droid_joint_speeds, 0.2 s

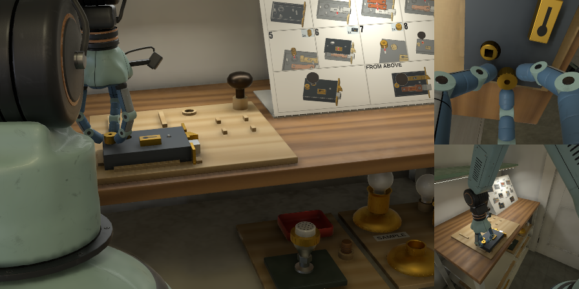R joints -8 26 115 -3 32 -170, 419 58 59, -1 -1 -100, -100 1 1, 25, tips 0 -21 146, 18 10 146, -18 10 146. Torso joints 274. Base. Camera -511 -247 424, 92 12 -38, 12 -99 -3

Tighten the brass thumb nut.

[0.00, 0.00, 0.00, 0.00, 0.00, 0.08, 0.88, 0.000, 0.010, 0.000, -0.008, -0.005, 0.000, 0.010, -0.005, 0.000, 0.000, 0.000, 0.000, 0.00]
